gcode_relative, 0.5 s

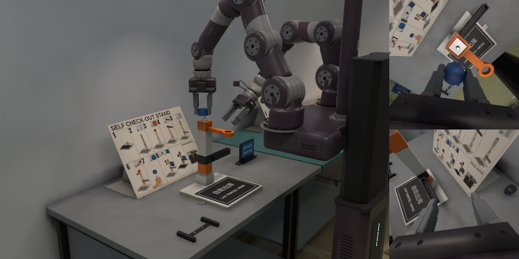R 475 -110 226, 30 68 -67, 92 -40 0, 67. L 411 148 322, -1 0 -100, -85 -52 0, 38. Base. Camera -547 1308 676, 63 -73 -27, -76 -65 -1

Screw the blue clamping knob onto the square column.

T1 G91 G1 X0.4 Y-0.7 Z-0.3
T2 G91 G1 X17.4 Y-31.6 Z-13.7 A-0.1 B-0.2 C-0.5 S0.0
